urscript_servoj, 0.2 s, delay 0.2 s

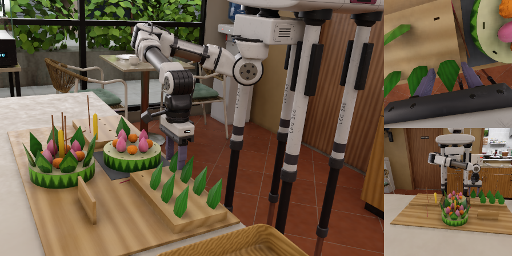R joints 33 104 -95 119 -80 79 86, 617 188 64, -1 0 -100, -2 -100 0, 58. Torso joints 629. Base. Camera 1108 1036 517, -50 -79 -34, -85 52 6
servoj([0.5739, 1.8094, -1.6615, 2.0834, -1.3946, 1.3825, 1.4967])
rq_move(121)
set_torso([0.629])
set_base([0.000, 0.000, 0.0000])

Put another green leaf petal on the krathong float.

rq_move(167)
set_base([0.000, 0.000, -0.0001])
